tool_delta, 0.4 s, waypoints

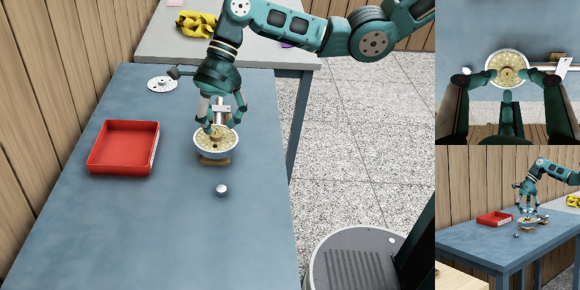R 8 503 668, 0 100 0, 54 0 84, 45, tips 0 -31 152, 27 15 152, -27 15 153. Base. Camera 606, 1 65 76, 100 -2 0

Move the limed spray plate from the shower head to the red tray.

R500500528500500500499t500501500i499500500m501500500
